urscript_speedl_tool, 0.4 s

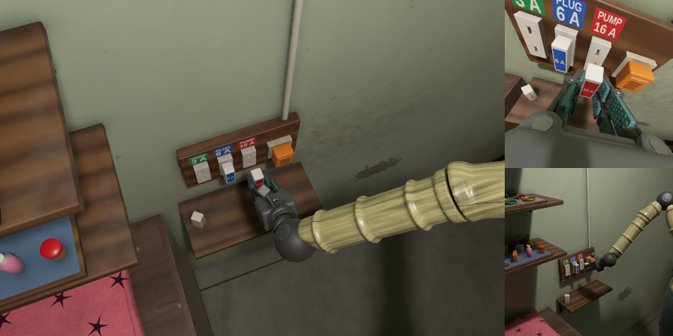R 18 951 420, -30 56 78, 93 0 36, 25. Base. Camera 1177, 0 90 44, 100 0 0

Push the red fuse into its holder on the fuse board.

speedl(in_tool([0.020, 0.000, 0.027, -0.02, 0.02, 0.00]), a=5)
rq_move(255)
set_base([0.000, 0.000, 0.000])
